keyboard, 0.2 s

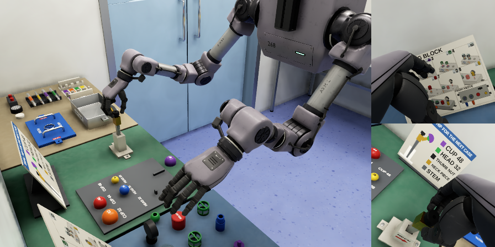R -287 629 1154, 0 100 1, -82 1 -57, 30, tips 15 24 124, 22 68 125, 5 70 126, -12 41 60, -27 39 54. L -11 533 578, -40 92 2, 68 28 67, 96, tips 15 12 123, 26 -105 124, 5 -106 125, -16 -106 122, -40 -102 103. Base. Camera 819, -1 51 86, 100 1 0

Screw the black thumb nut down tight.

R> r1 q13 x10 thumb 0 7 0 index -1 -4 0 middle 0 -6 0 ring 0 -1 5 little 0 0 6
